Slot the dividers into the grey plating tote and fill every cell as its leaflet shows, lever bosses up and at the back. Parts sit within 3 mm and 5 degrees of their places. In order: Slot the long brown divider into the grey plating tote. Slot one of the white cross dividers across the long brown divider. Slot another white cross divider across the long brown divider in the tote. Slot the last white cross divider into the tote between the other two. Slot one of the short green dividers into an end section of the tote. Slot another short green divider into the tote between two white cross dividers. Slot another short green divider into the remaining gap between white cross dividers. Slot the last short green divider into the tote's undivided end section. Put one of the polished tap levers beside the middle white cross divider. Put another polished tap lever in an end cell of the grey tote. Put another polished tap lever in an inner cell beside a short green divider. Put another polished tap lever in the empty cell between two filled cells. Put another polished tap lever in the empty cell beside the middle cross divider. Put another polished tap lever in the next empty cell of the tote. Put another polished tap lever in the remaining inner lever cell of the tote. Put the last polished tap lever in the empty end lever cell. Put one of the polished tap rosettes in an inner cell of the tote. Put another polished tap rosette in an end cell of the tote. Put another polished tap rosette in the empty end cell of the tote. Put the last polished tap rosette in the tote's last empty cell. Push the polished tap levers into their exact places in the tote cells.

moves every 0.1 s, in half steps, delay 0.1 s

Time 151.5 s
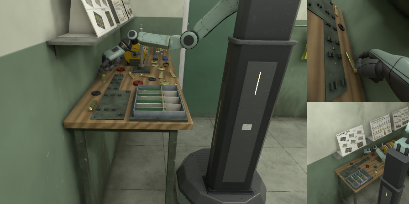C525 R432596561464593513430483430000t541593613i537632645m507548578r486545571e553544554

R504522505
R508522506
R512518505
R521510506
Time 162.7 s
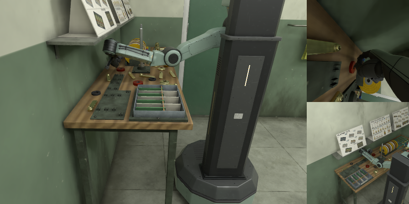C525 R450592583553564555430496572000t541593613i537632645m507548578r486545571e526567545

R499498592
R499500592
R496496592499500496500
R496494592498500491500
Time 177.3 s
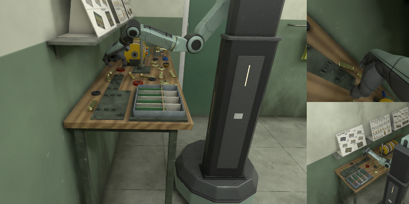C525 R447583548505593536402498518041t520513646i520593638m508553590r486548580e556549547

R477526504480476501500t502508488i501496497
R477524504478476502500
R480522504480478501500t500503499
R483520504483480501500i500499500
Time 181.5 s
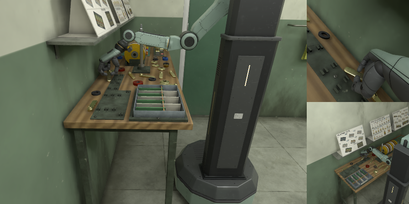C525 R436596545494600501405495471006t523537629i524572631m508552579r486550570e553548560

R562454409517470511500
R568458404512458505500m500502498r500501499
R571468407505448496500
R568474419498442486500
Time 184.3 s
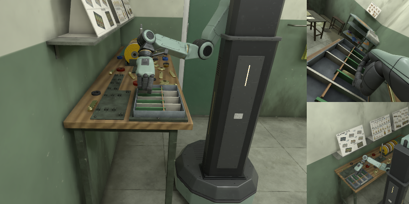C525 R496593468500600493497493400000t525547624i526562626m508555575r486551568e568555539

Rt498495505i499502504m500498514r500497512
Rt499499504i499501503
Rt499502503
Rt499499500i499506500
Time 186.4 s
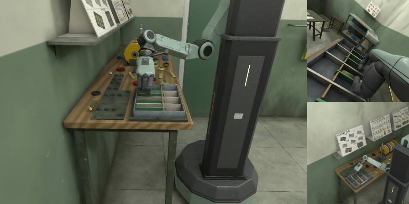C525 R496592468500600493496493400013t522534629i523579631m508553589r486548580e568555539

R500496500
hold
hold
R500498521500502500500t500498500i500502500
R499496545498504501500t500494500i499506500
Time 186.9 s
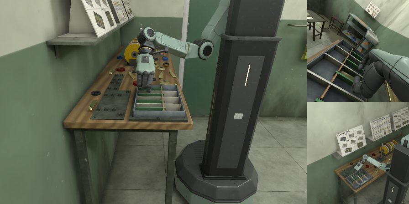C525 R496590468500600493496493400013t522534629i523579631m508553589r486548580e568555538

R498496567498508501500t500493500i499507500
R498498585498510501500
R495500606500510500500
R494502623501512502500
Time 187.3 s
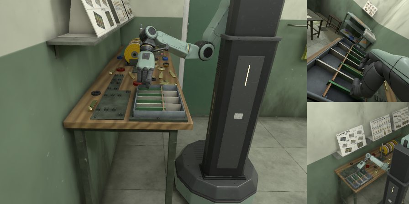C525 R496589482498600492491492401023t522527629i522586631m508553589r486548580e572559546

R493506629501512502500
R494510630502512499500
R493514629503512497500
R492518627504512499500
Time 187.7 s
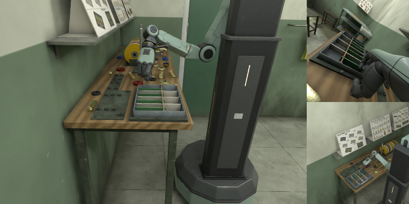C525 R495590506497600492483491402023t522527629i522586631m508553589r486548580e577563557

R492522627506510498500
R493522626505510496500
R493520616505510496500
R492520603506508498500
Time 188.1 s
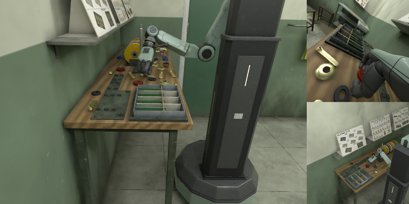C525 R493594537497600494473493404024t522527629i522586631m508553589r486548580e580564565

R493516582504506499500
R496512564504506499500
R496508542
R498504525502502499500
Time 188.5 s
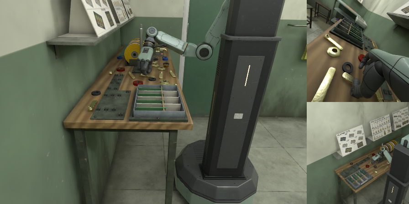C525 R492598556498600496468495405024t522527629i522586631m508553589r486548580e579563571

R499502511
hold
hold
hold
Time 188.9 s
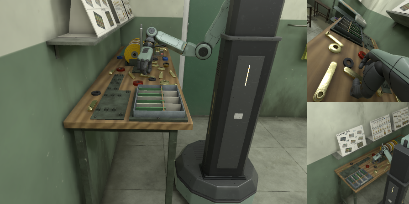C525 R492598559499600496467496406024t522527629i522586631m508553589r486548580e579563572

R500508500t500504500i500496500
R500518500t500505500i501495500
R500518497i501495500
R500514497i501495500
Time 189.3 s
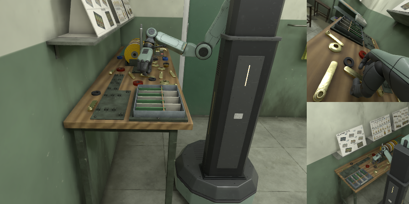C525 R492600559499600496467496406019t522530629i523583631m508553589r486548580e579563572

R500510500t500501500i500495500
R500506500t500502500i500495500
R500502500t500503500i500495500
Rt500504500i501495500
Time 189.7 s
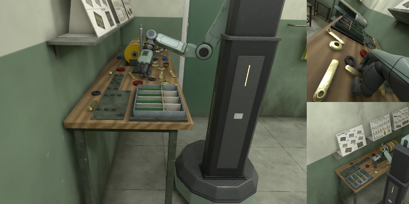C525 R491603559499600496467496406013t522532629i523577631m508553589r486548580e579563572

R500500500t500504500i501495500
Rt500504500i501495500
Rt500503500i500500499
Rt500501498i500497498
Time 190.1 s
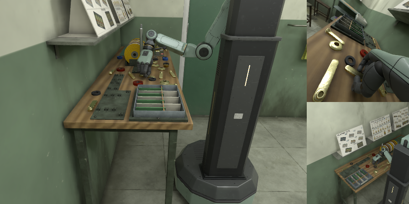C525 R491603559499600496467496406007t522536629i524572631m508553589r486548580e579563572

Rt500502498i500496498m500500498r500500498
Rt500502498i501494498m500500497r500500497
Rt500504499m500500496r500500496
Rt500505498i501493497m500500496r500500497
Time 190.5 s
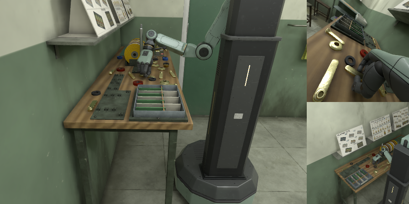C525 R491603559499600496467496406007t522537629i524572631m508553587r486548578e579563572

Rt500506498m500500496r500501497
Ri501492497r500501497
Rt501507497i502492496m500500498
hold
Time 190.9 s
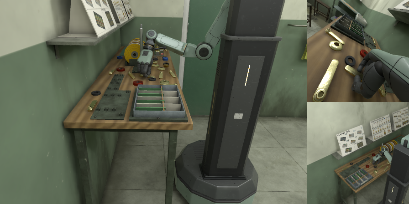C525 R491603559499600496467496406006t522536629i524571631m508553583r486549574e579563572

Rt501509496i502491495m500500498r500501498
hold
R500498500t500510496i501489495m500500498r500501498
R503482500
R503462497497498500500t501511495i502488494m500501498r500500499
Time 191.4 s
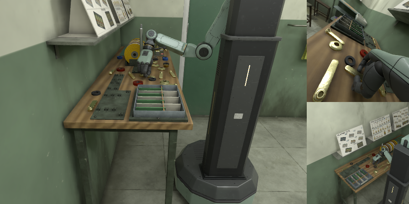C525 R491603559499600496467496406006t523537629i524571631m508553580r486550571e579563572

R509454482491494502500
R513456460487490500500t501512494m500501498r500501498
R512468424490486501500t501513494i503487493m500500498
R508480394496482501500
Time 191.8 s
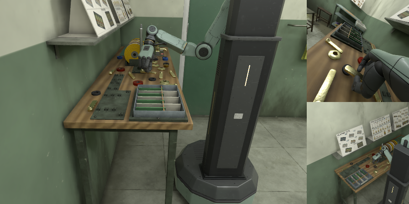C525 R494593552499599490472490404007t522536629i524571632m508554578r486551569e579563572

R508488379500482500500
R505488376503484500500
R506490377503484500500
R506490380501484502500
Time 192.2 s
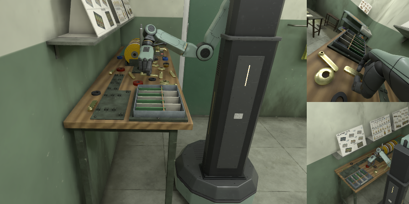C525 R495591526500600491485491402006t522536629i526571632m508554577r486552568e577563564

R505490391501486502500
R503492404501488502500
R501494421500490503500
R502494441498492501500
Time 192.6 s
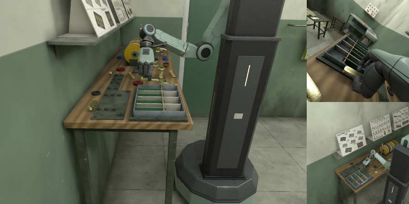C525 R496589505500600493495493400006t522536629i526571632m508554577r486552568e573560555

R503496461500494500500
R501496476
R499498490
R500498497
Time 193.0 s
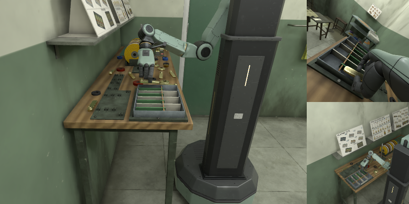C525 R496589495500600494499494400006t522536629i526571632m508554577r486552568e570559550

R500498500498498501500
hold
hold
R503508500500502500500
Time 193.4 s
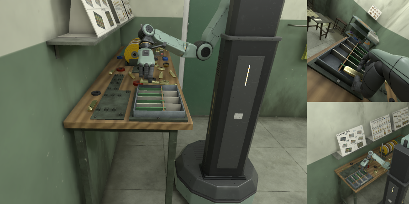C525 R496589495500600493500493400006t522536629i526571632m508554577r486552568e570559550

R503518500
R502520499
R499516498500502500500
R500512500
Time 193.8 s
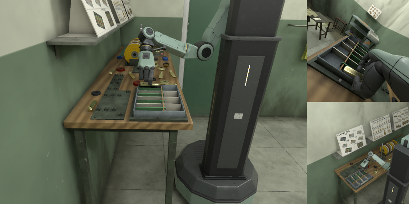C525 R496592495500600493499493400006t522536629i526571632m508554577r486552568e572559550

R502506499
hold
hold
Rt502513494i501487492m500501499r500500499
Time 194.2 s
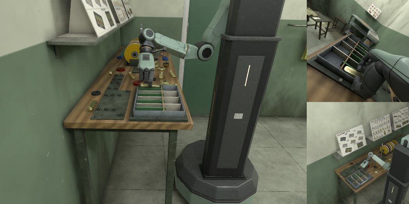C525 R496594495500600493498493400006t522536629i526571632m508554577r486552568e572560550

hold
R500500500t502510496i501490495
Rt500504498i501497498m500499500
Rt499500500i501500500m500499501r500500501
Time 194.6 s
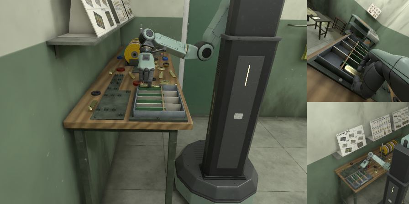C525 R496594495500600493498493400007t523536630i525571631m508555576r486552567e572560550

Rt499499500i501501500
Ri501501500
Rt500498500i500503500m500500501r500499501
Rt500496500i499505500
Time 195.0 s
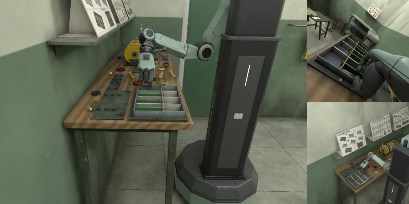C525 R496594495500600493498493400008t522536629i526571632m508554577r486552568e572560550

Rt500495500i498508499m500499505r500498505
Rt500497499i498506499m500500507r500499506
Rt500500499m500500507r500499507
Rt500502500i499500500m500500507r500499506
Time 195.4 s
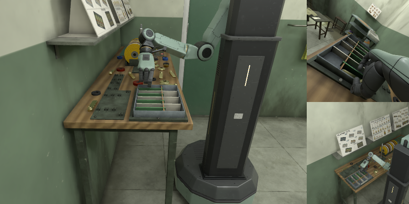C525 R496594495500600493498493400016t522531629i524579631m508553583r486549574e572560550

Rt500502500m500499505
hold
Rt500501500m500500502r500500501
hold
R500494500
